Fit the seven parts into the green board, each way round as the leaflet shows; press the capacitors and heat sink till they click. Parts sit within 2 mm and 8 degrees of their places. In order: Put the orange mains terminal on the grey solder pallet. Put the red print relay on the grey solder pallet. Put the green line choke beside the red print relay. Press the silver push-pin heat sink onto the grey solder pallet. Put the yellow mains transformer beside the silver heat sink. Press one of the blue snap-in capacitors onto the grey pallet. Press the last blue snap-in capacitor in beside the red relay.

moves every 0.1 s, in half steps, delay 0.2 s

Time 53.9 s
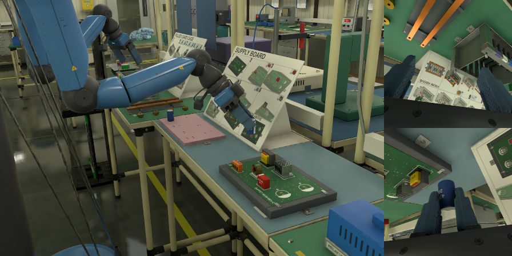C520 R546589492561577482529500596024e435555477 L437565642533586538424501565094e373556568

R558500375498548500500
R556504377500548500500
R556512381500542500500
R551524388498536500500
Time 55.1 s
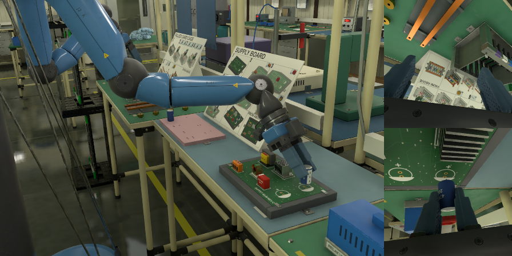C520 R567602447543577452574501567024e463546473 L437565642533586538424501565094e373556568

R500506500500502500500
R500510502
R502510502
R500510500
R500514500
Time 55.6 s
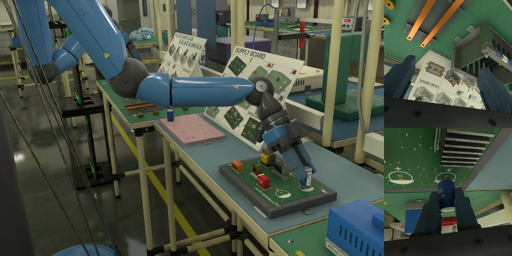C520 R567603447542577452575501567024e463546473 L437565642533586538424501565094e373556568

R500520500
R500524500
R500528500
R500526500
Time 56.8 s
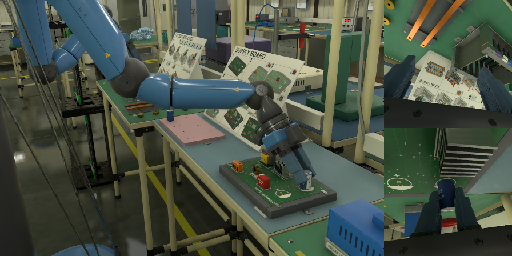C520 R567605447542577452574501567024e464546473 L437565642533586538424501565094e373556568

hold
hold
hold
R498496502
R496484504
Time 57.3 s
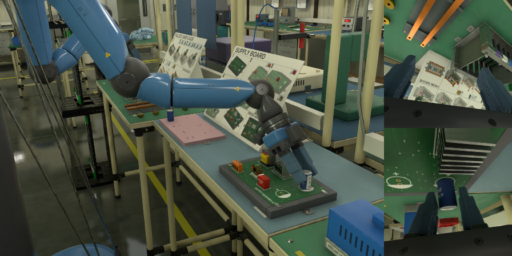C520 R567605447542577452574501567034e464546473 L437565642533586538424501565094e373556568

R491468511500500500507
R472462541500490500500
R452462576500478500500
R444474597500460500500
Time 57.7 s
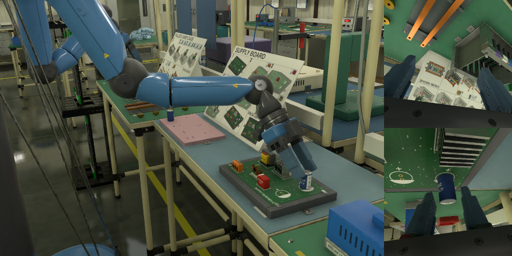C520 R566600449543577452574501568041e459548474 L437565642533586538424501565094e373556568

R444488603500442500500
R444498605500434500500
R444500603500432500500
R444502603500430500500
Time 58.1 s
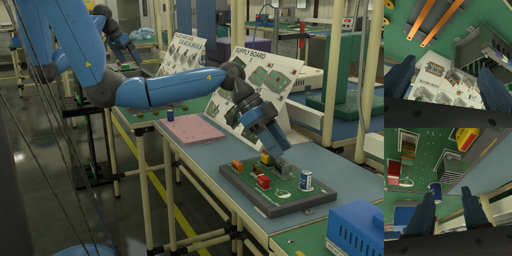C520 R554595470556577470547501588041e439554475 L436565642533586538424501565094e373556568

R444502605502430500500
R441502607502432500500
R437500606500432500500
R437500606500430500500
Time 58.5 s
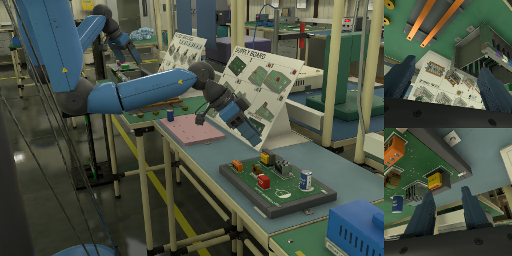C520 R543595490564577497503501600041e427556474 L437565642533586538424501565094e373556568

R438500604502430500500
R436502604502430502500
R434502604500430502500
R432500602500430500500
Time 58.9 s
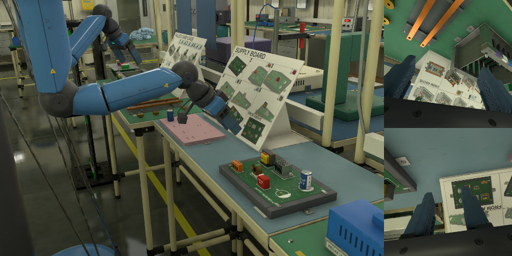C520 R529595512557577529454501589041e420556472 L437565642533586538424501565094e373556568

R430500602502430500500
R430500602502430502500
R430500600500430502500
R428500598500432500500
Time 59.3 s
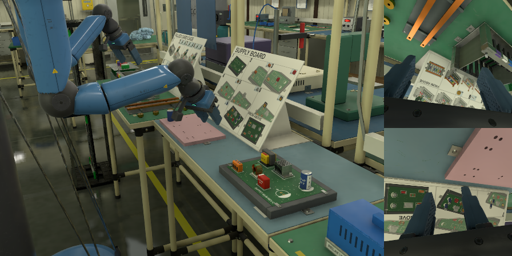C520 R514595535535578553416501554041e420556472 L437565642533586538424501565094e373556568

R428500596502432500500
R428502596502430502500
R428502596500432502500
R433506594500446500500
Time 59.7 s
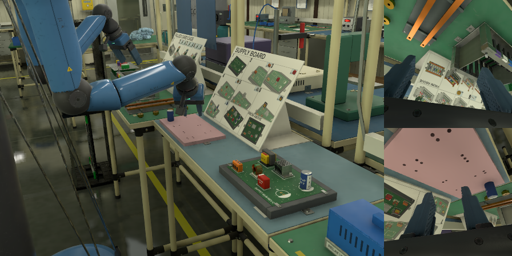C520 R496596558500578563400501499041e431555479 L437565642533586538424501565094e373556568

R439510587500462500500
R456514562500478500500
R476516538
R490512517
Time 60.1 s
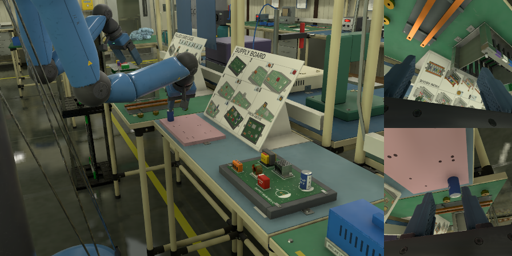C520 R483597577478578559407501464041e438553488 L437565642533586538424501565094e373556568

hold
hold
hold
R497510510
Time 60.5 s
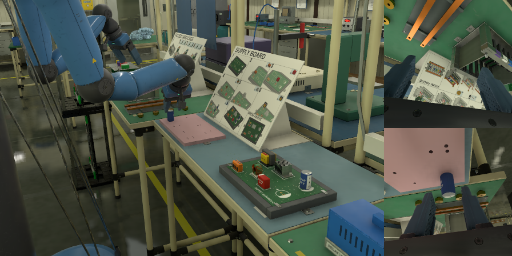C520 R481599581477578558407501462041e438553489 L437565642533586538424501565094e373556568

R492522521
R489530527
R491534527
R492526519
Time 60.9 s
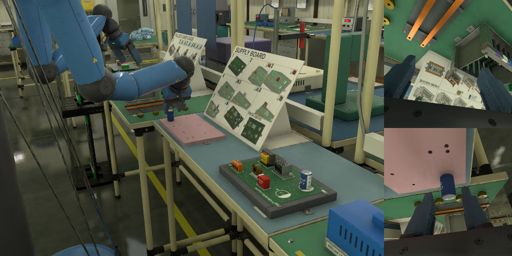C520 R480602583477578558407501462041e439553491 L437565642533586538424501565094e373556568

R495514512
R498506504500500500500
hold
hold
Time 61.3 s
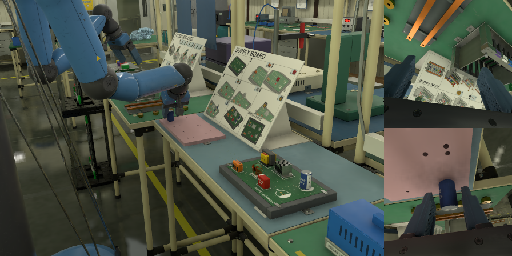C520 R478608588477578558407501462041e440552493 L437565642533586538424501565094e373556568

R500500500500500500460
hold
hold
hold
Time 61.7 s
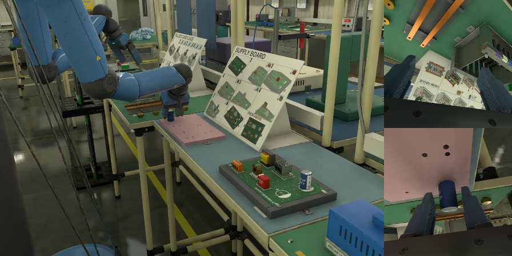C520 R478608588477578558407501462033e440552493 L437565642533586538424501565094e373556568

hold
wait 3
R500492500
R500480498
R505458488500504500500
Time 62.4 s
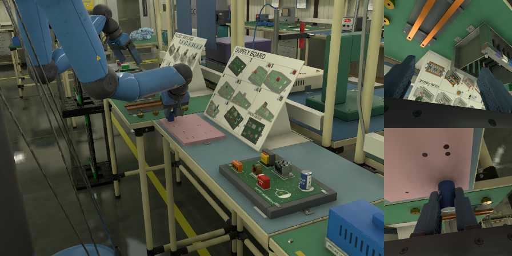C520 R478608588477578558407501462024e440552493 L437565642533586538424501565094e373556568

R515440473500510500500
R534442443500528500500
R550456414500548502500
R560474401500562502500
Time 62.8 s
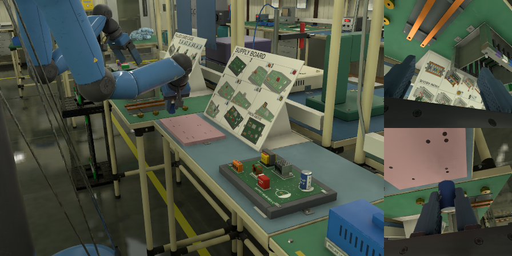C520 R482596581483578560404501472024e436554488 L437565642533586538424501565094e373556568

R560488401500568500500
R560496401500570498500
R562500399500570498500
R562502397500570500500
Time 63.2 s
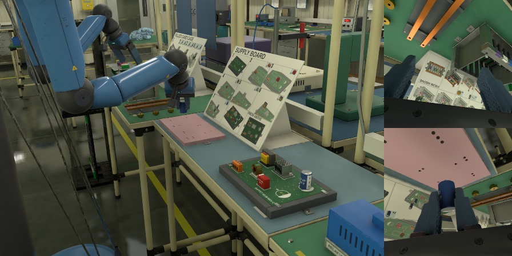C520 R495592559513578561402500521024e425556475 L437565642533586538424501565094e373556568

R560500395500572500500
R559500393500572500500
R559502391498572498500
R559502391498572498500
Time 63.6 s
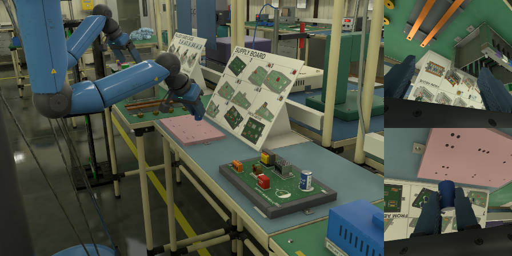C520 R507592540539578549422500563024e417556470 L437565642533586538424501565094e373556568

R557500391500570500500
R555500389500570500500
R555500389498572500500
R553502389498572500500
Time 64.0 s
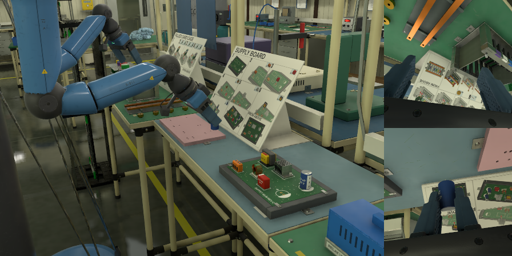C520 R521592513560578519470499595024e413556469 L437565642533586538424501565094e373556568

R551502388498572500500
R549500390498572500500
R547500390498570500500
R545500390498570500500
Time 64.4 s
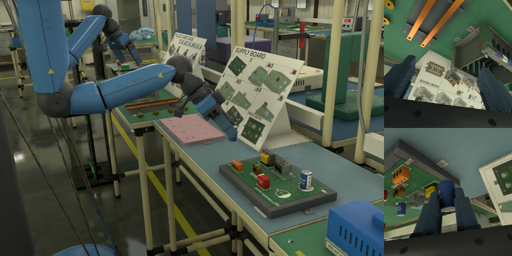C520 R530593492562578490517500599024e418556471 L437565642533586538424501565094e373556568

R545500390498572500500
R543500392500572500500
R543502392500570500500
R545506390498562500500
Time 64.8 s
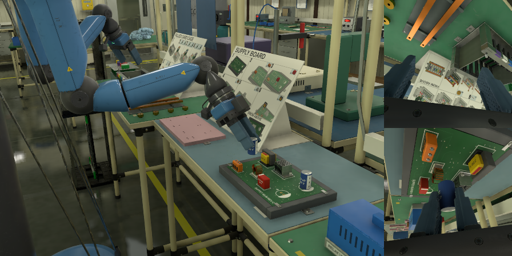C520 R540593468548578459565500576024e432555475 L437565642533586538424501565094e373556568

R545514392498554502500
R534528417500534502500
R523540448500514500500
R510536475500504498500
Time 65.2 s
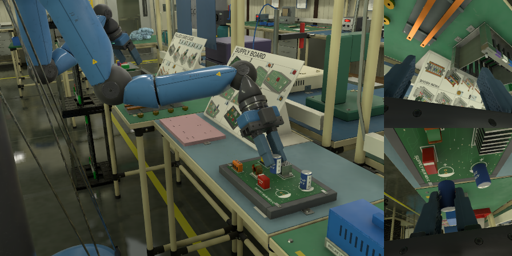C520 R550595445526578443591501542024e453550475 L437565642533586538424501565094e373556568

R503522494
R498510502500500500500
R500504502
hold
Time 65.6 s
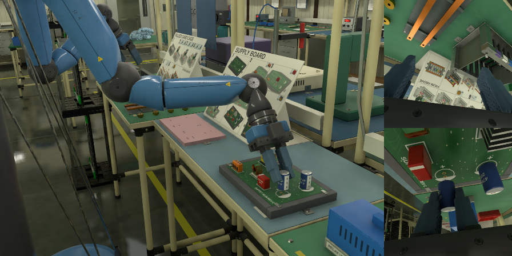C520 R552602440524578442592500538024e458548473 L437565642533586538424501565094e373556568

hold
hold
hold
R498502500
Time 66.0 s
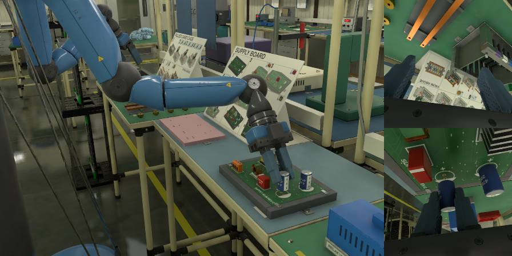C520 R552602440524578442592500538024e458548473 L437565642533586538424501565094e373556568

R498508500500502500500
R498512500
R500512500
R500514500
R500518500
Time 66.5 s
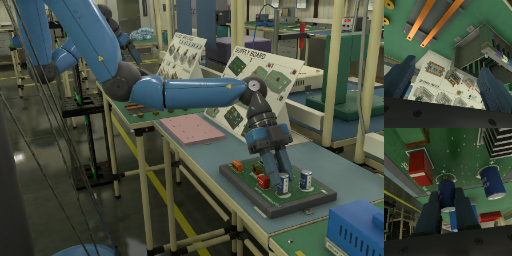C520 R552604440523578442593500538024e459548473 L437565642533586538424501565094e373556568

R498524500
R500528500
R500526500
R498520500
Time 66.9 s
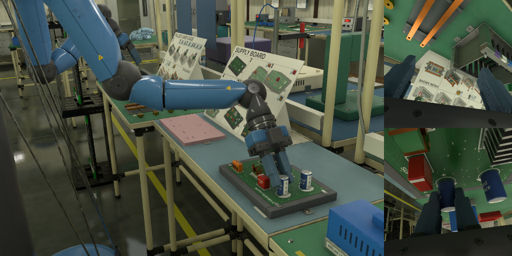C520 R552605440524577441593500538024e459548473 L436565642534586538424501565094e372556568

R498514498
R498506500
R498500500
R500496500
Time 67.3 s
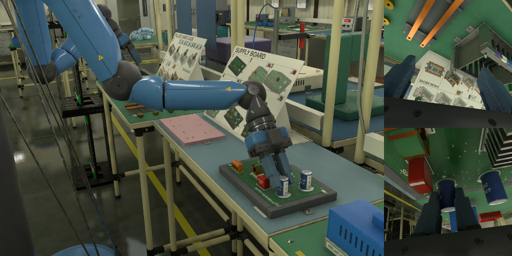C520 R552605440524577441593500537024e459548473 L436565642534586538424501565094e372556568

R500494500
hold
hold
R500494500500500500511
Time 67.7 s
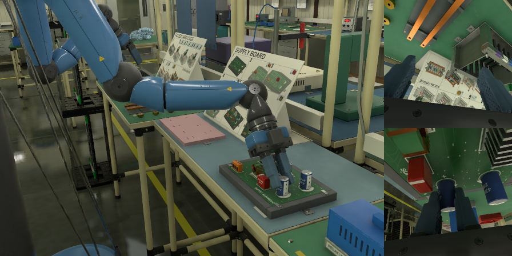C520 R552605440523578442593500538024e459548473 L437565642533586538424501565094e373556568

hold
hold
hold
hold
hold
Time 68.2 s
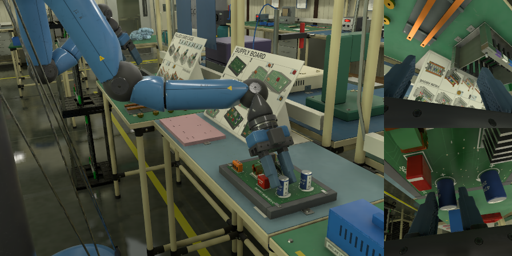C520 R552605440523578442593500538035e459548473 L437565642533586538424501565094e373556568

R498494500
R498478500
R495450506500500500540
R487418513500500500540
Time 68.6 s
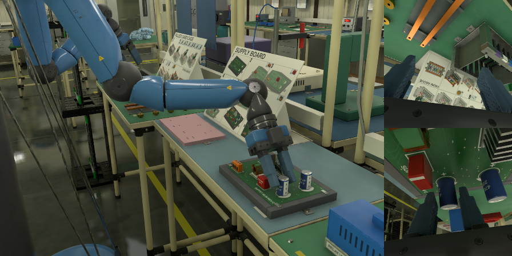C520 R552604440523578442593500538035e459548473 L437565642533586538424501565094e373556568

R471406525500500500540
R453414546500502500540
R447432551500502500540
R456454542498500500530
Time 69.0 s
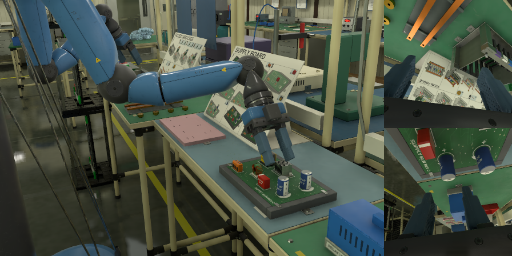C520 R549589443524578442593500538050e455550474 L437565642533586538424501565094e373556568

R471474525
R489490509500502502500
hold
R500502500
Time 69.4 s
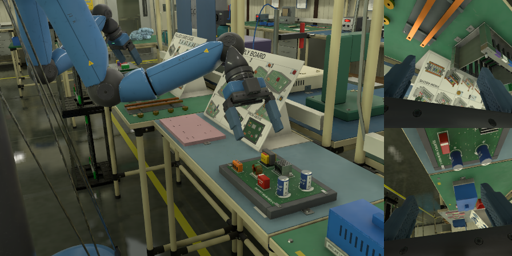C520 R539577452524577442593500538094e449552476 L436565642533586538424501565094e373556568

hold
hold
R500498500
hold
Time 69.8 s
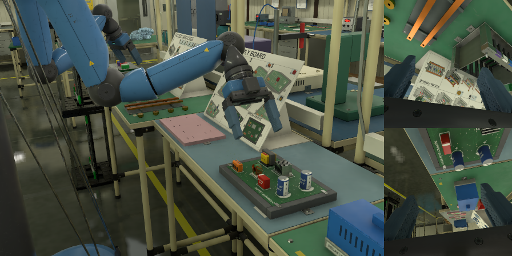C520 R539577452523578442593500537094e449552476 L437565642533586538424501565094e373556568

hold
hold
hold
hold
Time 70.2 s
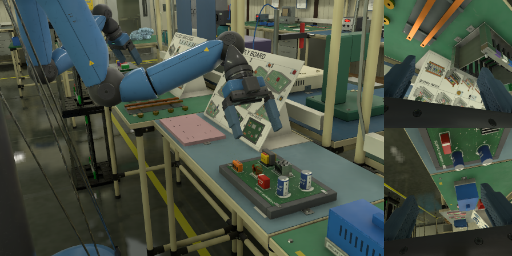C520 R539577453523578442593500537094e449552476 L437565642533586538424501565094e373556568

hold
hold
hold
hold
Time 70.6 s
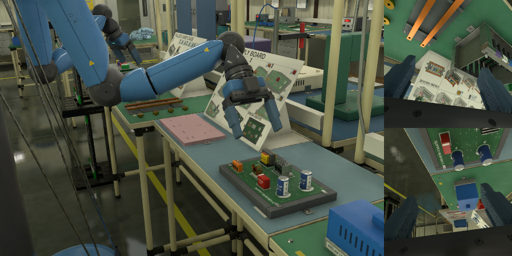C520 R539577453523578442593500537094e449552476 L437565642533586538424501565094e373556568

hold
hold
hold
hold
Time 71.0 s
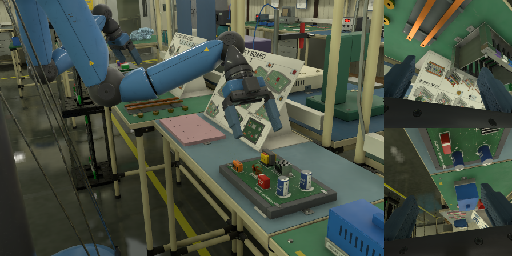C520 R539577453523578442593500537094e449552476 L437565642533586538424501565094e373556568

done
